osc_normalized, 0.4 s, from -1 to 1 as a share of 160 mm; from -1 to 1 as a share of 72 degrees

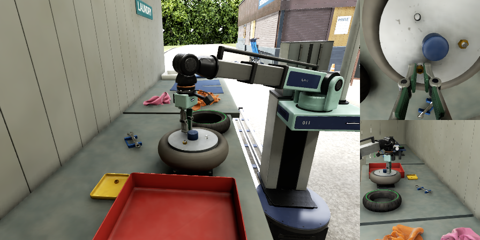R 439 -616 130, 0 0 -100, 87 -49 0, 12. Base. Camera 1134 -547 429, -93 -13 -36, -12 99 -3

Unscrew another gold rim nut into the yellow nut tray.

[0.000, 0.000, 0.028, 0.000, 0.000, -0.003, 0.99, 0.000, 0.000, 0.000]
